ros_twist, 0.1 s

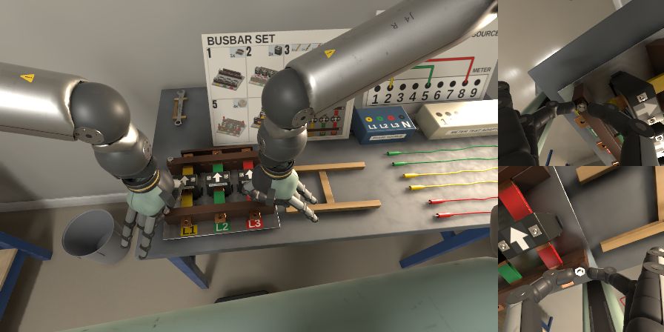R 366 -100 65, 0 0 -100, -38 -93 0, 16, tips 0 -18 129, 23 98 133, 0 16 131, -23 102 129. L 378 141 63, 0 0 -100, 78 -63 0, 15, tips 0 18 129, 23 -101 131, 0 -15 130, -23 -97 134. Base. Head -9 56. Camera 125 -11 592, 55 -9 -83, -16 -99 0

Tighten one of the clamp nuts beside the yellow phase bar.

right_twist: {linear: {x: 0.000, y: 0.000, z: 0.000}, angular: {x: 0.00, y: 0.00, z: 0.00}}
right_gripper: {position: 0.016}
right_thumb: {thumb_x: 0.000, thumb_y: 0.000, thumb_z: 0.000}
right_index: {index_x: 0.000, index_y: 0.000, index_z: 0.000}
right_middle: {middle_x: 0.000, middle_y: 0.000, middle_z: 0.000}
right_ring: {ring_x: 0.000, ring_y: 0.000, ring_z: 0.000}
left_twist: {linear: {x: 0.000, y: -0.004, z: 0.000}, angular: {x: -0.01, y: 0.01, z: 1.96}}
left_gripper: {position: 0.015}
left_thumb: {thumb_x: 0.000, thumb_y: 0.000, thumb_z: 0.000}
left_index: {index_x: 0.000, index_y: 0.000, index_z: 0.000}
left_middle: {middle_x: 0.000, middle_y: 0.000, middle_z: 0.000}
left_ring: {ring_x: 0.000, ring_y: 0.000, ring_z: 0.000}
cmd_vel: {linear: {x: 0.000, y: 0.000}, angular: {z: 0.00}}
head: {pan: 0.00, tilt: 0.00}
